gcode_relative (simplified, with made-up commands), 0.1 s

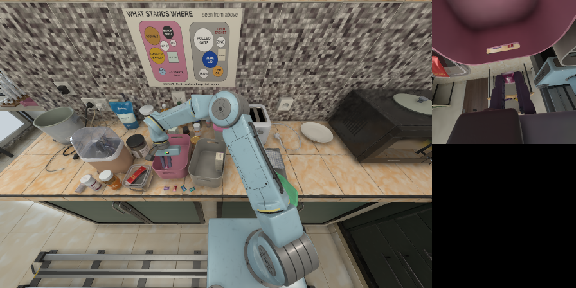R 384 418 998, -44 -3 -90, 7 -100 0, 16. Base. Head 0 49. Camera 18 184 1557, 66 0 -75, 0 -100 0

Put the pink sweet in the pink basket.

G91 G1 X3.8 Y-5.4 Z0.4 A0.1 B1.2 C7.5 S0.3
